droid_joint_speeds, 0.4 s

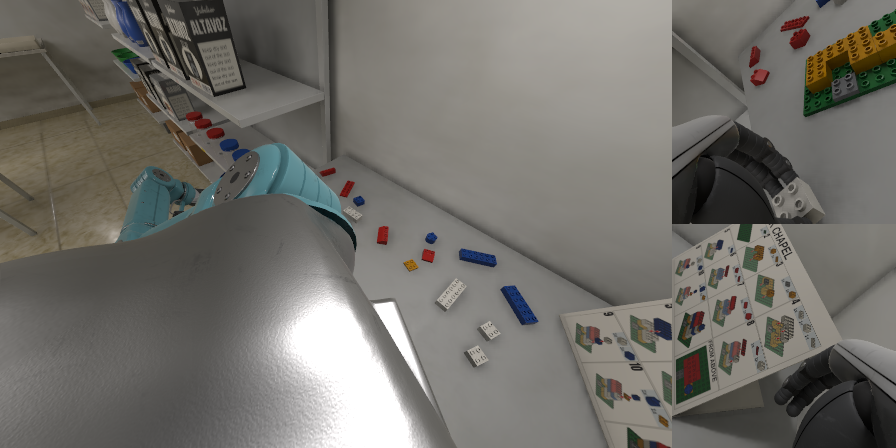R joints 90 77 -80 125 -111 61 -145, 469 -300 238, 0 0 -100, 96 29 0, 51, tips 15 14 124, 21 80 125, 4 79 125. L joints -47 11 95 67 89 -73 -71, -163 644 42, 0 -1 -100, -79 -61 1, 25, tips 15 -28 124, 24 -68 125, 5 -68 125. Torso joints 292. Base. Head 78 49. Camera 91 77 584, 14 65 -75, 98 -21 0

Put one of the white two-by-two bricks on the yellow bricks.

[0.00, 0.00, 0.00, 0.00, 0.00, 0.00, 0.00, 0.47, 0.000, 0.000, 0.000, 0.000, 0.000, 0.000, 0.000, 0.000, 0.000, -0.07, 0.05, -0.07, 0.48, 0.04, -0.18, 0.17, 0.89, -0.001, 0.009, 0.006, 0.000, -0.005, 0.003, 0.001, -0.004, 0.002, 0.000, 0.000, 0.000, 0.000, 0.00, 0.00]
